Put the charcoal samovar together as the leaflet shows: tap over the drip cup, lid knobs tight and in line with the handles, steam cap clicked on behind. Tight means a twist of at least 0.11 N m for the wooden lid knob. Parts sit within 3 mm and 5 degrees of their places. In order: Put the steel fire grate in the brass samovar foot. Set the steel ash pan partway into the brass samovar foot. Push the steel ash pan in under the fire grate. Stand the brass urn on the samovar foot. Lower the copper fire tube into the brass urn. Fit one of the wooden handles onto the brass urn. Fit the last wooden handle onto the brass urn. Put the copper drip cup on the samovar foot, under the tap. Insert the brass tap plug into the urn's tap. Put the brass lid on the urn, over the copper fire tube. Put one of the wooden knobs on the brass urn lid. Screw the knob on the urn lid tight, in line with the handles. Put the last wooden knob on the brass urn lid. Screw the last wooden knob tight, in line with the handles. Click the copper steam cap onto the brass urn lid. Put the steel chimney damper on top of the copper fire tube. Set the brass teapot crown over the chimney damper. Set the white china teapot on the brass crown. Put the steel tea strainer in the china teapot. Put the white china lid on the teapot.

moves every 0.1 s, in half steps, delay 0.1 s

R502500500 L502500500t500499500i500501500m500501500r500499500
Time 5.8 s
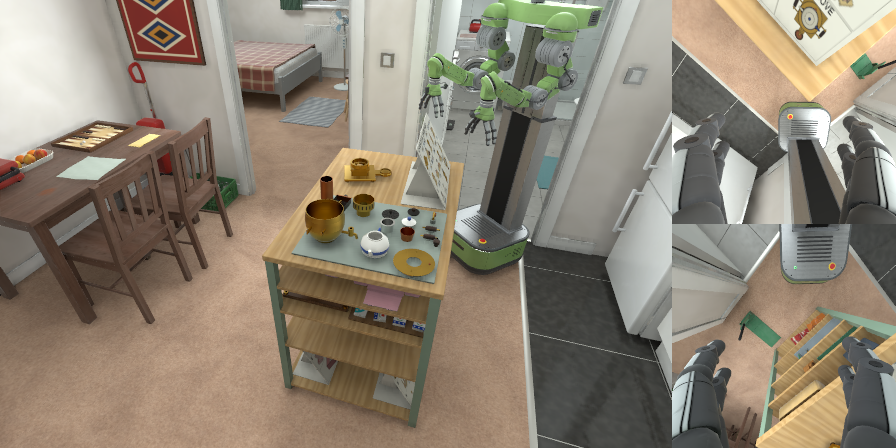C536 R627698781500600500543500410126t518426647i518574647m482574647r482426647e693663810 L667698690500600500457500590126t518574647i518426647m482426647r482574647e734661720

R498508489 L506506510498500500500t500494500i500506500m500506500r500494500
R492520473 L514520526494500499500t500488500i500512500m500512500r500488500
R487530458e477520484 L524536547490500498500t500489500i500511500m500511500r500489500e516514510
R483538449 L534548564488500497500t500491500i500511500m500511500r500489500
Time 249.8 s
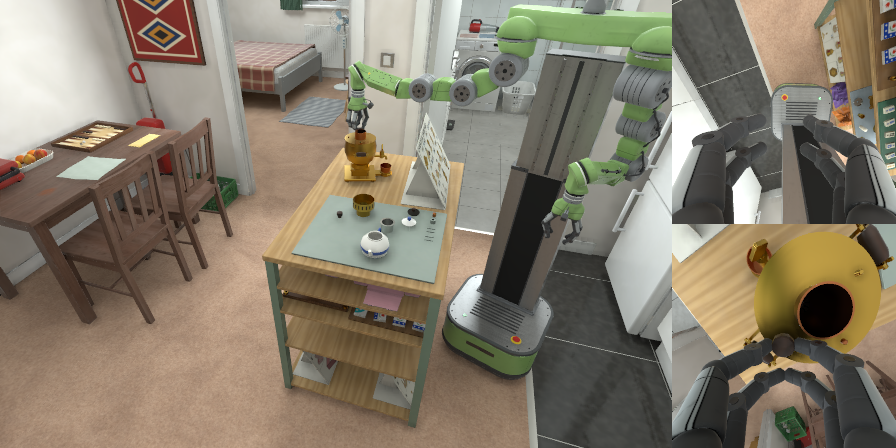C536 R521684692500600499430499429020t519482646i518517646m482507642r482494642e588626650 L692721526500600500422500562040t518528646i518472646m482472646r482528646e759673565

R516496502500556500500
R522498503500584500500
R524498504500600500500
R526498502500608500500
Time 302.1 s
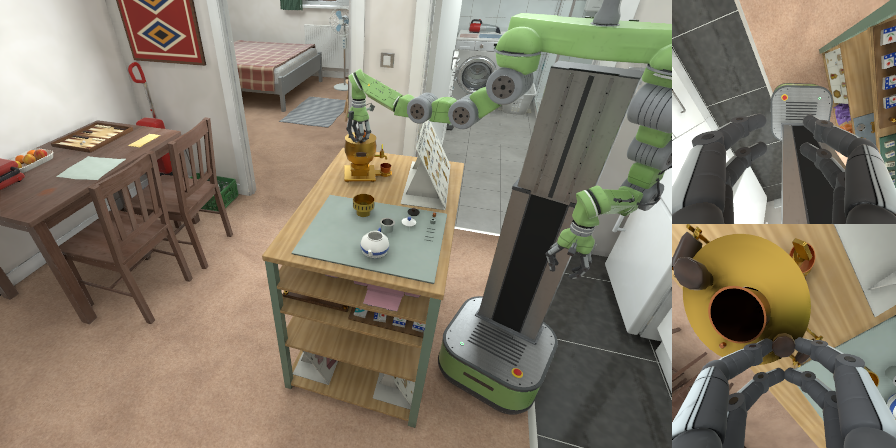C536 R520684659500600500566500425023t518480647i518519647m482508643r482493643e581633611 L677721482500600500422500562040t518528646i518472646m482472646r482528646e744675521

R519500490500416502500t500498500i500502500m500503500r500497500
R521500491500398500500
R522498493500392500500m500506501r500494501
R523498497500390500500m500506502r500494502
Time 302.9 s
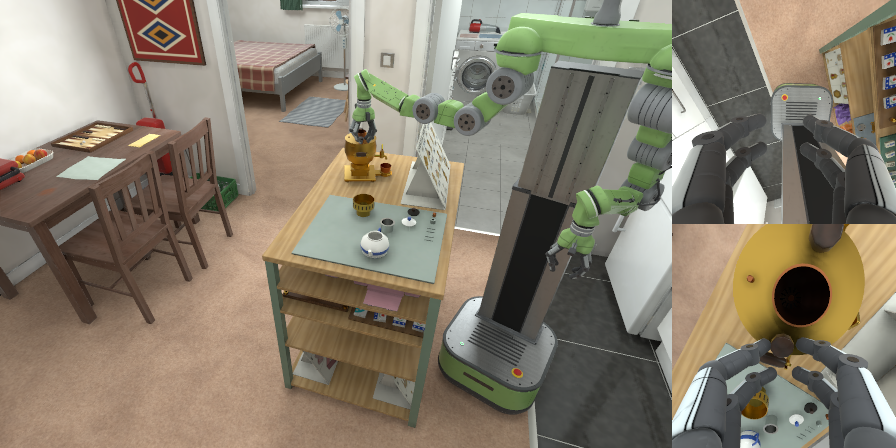C536 R526685658500600500590500543028t518478647i518522647m482518646r482482646e586632608 L677721482500600500422500562040t518528646i518472646m482472646r482528646e744675521

R512498503500452500500t500505500i500495500m500497500r500504500
R508500502500482500500t500505500i500495500
R503500497500522500500t500502499i500496499m500497499r500503499
R499500494500556500500t500506497i500490496m500491497r500508497
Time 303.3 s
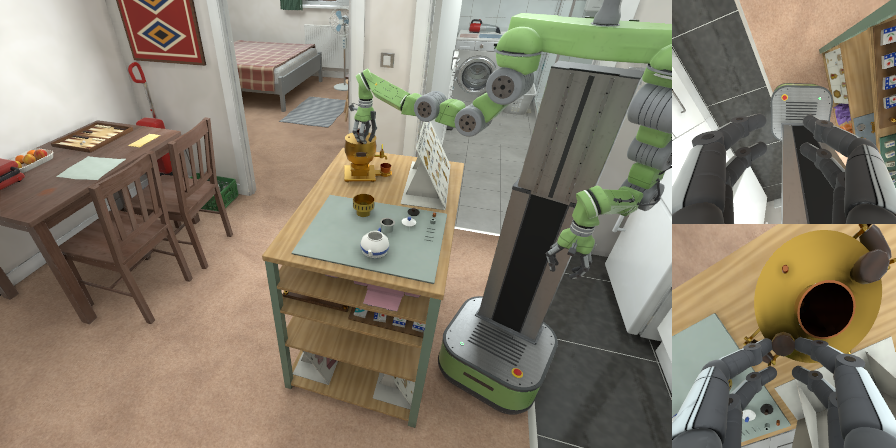C536 R527684659500600500568500573023t518481647i518519647m482517646r482484646e587631608 L677721482500600500422500562040t518528646i518472646m482472646r482528646e744675521

R496500493500584500500t500511495i500485493m500486494r500513494
R491500494500602500500t500512496i500485494m500487495r500512495
R489498495500608500500t500513496i500485495r500508497
R490498498500610500500
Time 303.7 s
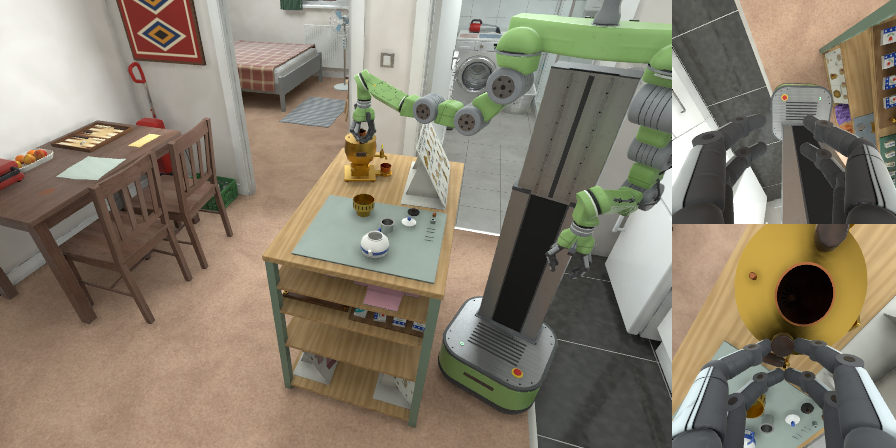C536 R525685658500600500598500518020t518481646i518517646m482506642r482493642e585633609 L677721482500600500422500562040t518528646i518472646m482472646r482528646e744675521

R491498502500610500500i500484494
R491498504500608502500
R494498507500596502500
R499498506500576500500t500509497i500488496m500496499r500504499
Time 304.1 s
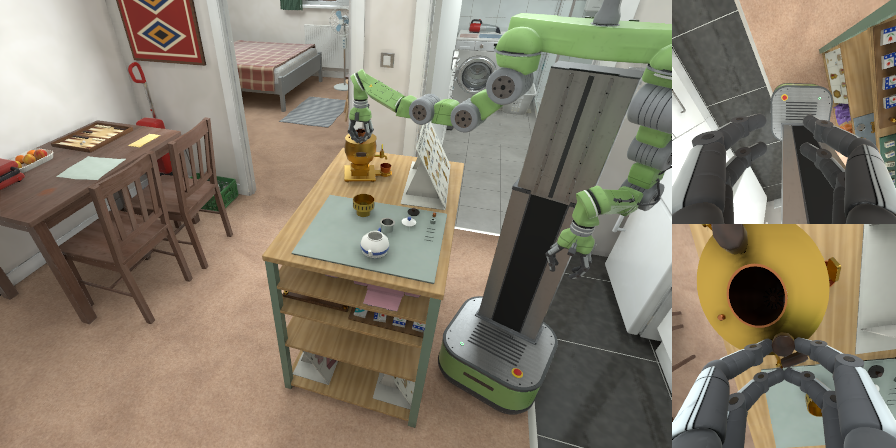C536 R522685658500600500588500453020t518482646i518518646m482506643r482494643e583634610 L677721482500600500422500562040t518528646i518472646m482472646r482528646e744675521

R503498503500548500500t500503499i500496499m500499500r500501500
R504498499500518500500t500499500i500501500m500501500r500499500
R509500496500478500500t500499500i500501500
R514500493500444500500t500498500i500502500m500502500r500498500
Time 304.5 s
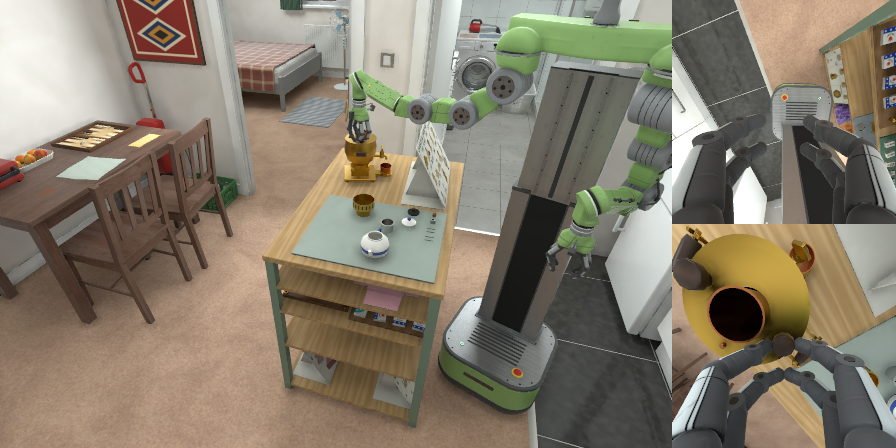C536 R520684659500600500566500425023t518481647i518519647m482507643r482493643e582634611 L677721482500600500422500562040t518528646i518472646m482472646r482528646e744675521

R519500490500416500500t500498500i500502500m500502500r500497500
R521498491500400502500t500497500i500502500m500503500
R522498493500392500500t500499500i500501500m500507501r500493501
R521498497500390500500m500509502r500491502
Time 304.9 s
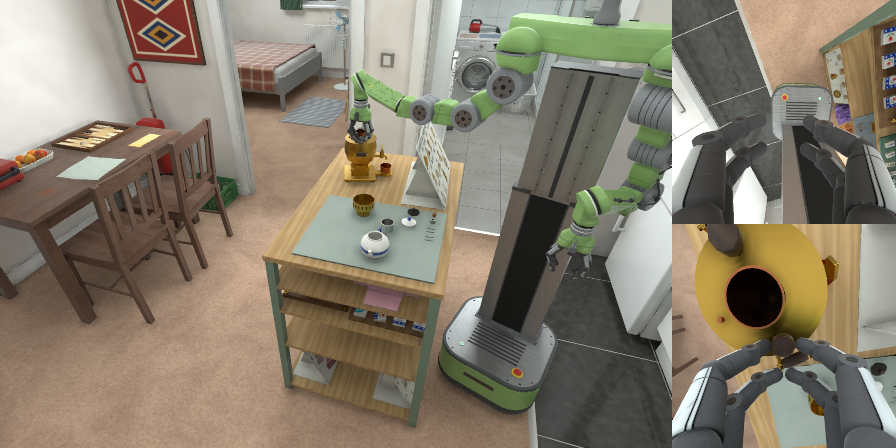C536 R523685658500600500594500467027t518478647i518521647m482509643r482490643e583634609 L677721482500600500422500562040t518528646i518472646m482472646r482528646e744675521

R522500501500390500500t501501500m500509503r500492503
R522500503500392500500m500507502r500494502
R519498507500404500500
R515498506500424500500t500503500i500497500m500498501r500501501e495478503 Le491508487
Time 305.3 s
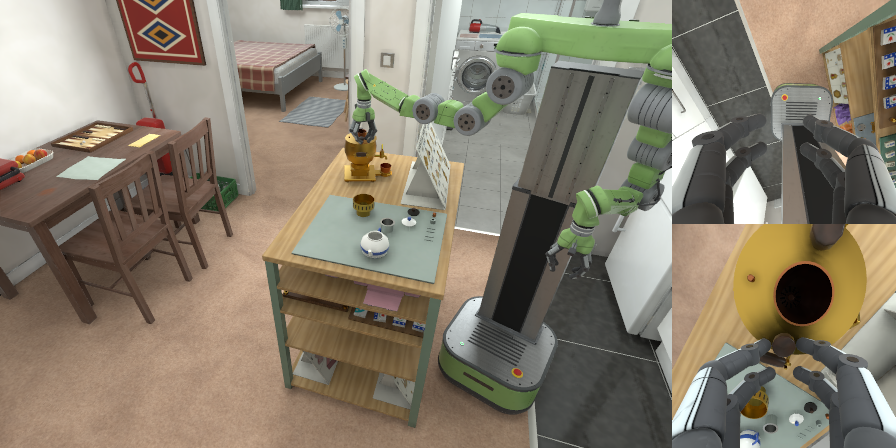C536 R526685658500600500586500551027t519478647i518522647m482520646r482481646e587632608 L677721482500600500422500562040t518528646i518472646m482472646r482528646e744675521

R512498503500454502500t500506500i500494500m500496501r500504501
R508500500
R503500497500520500500t500503499i500495498m500496498r500504498
R498500493500554500500t500507497i500489495m500491496r500508496
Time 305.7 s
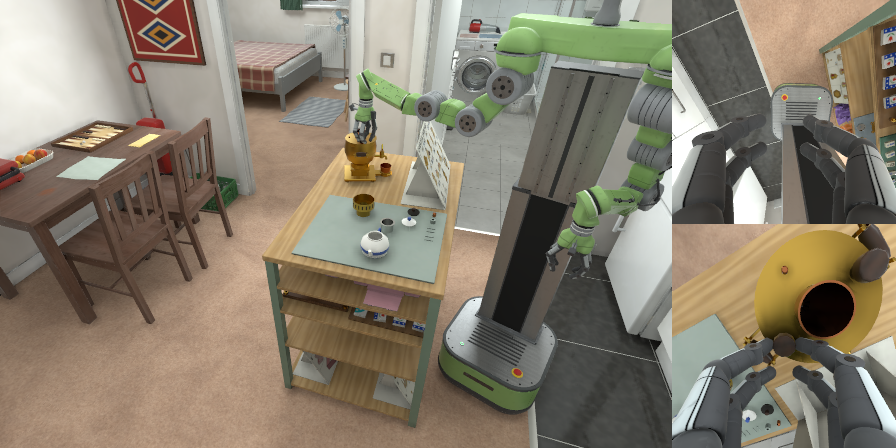C536 R527684659499600500570500572022t519482647i518520648m482517647r482484647e587630608 L677721482500600500422500562040t518528646i518472646m482472646r482528646e744675521

R494500492500584500500t500509496i500485494m500489495r500511495
R492500492500602500500t500510496i500484494m500490496r500510496
R489498495500610500500t500510496
R488498497500610500500t500513495i500482493m500494498r500506498
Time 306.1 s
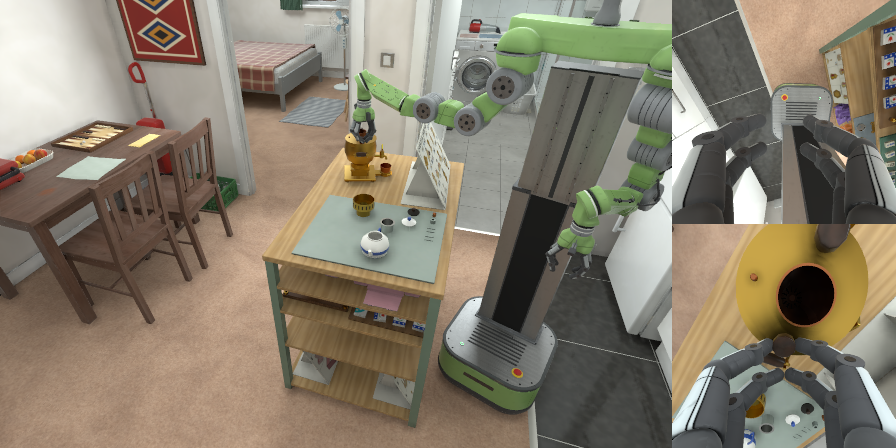C536 R525685658500600500598500519020t518482646i518518646m482507642r482493642e585633609 L677721482500600500422500562040t518528646i518472646m482472646r482528646e744675521

R489498502500610500500
R493498504500608500500
R495498505500596500500
R499498504500576500500t500509497i500486496m500496499r500504499
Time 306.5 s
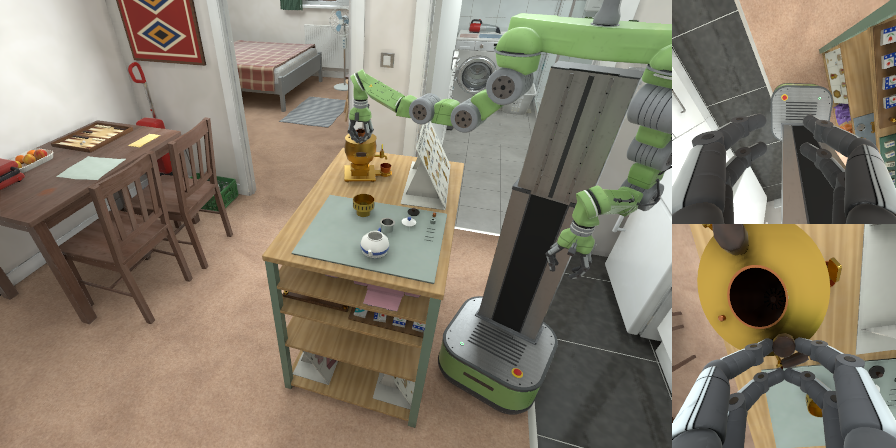C536 R521685659500600500584500445020t518483646i518518646m482506643r482494642e582633610 L677721482500600500422500562040t518528646i518472646m482472646r482528646e744675521

R501498502500548502500t500503499i500495499m500499500r500501500
R506498499500518502500t500499500i500501500m500501500r500499500
R509498496500478500500t500499500
R514500493500444500500t500499500i500502500m500502500r500498500
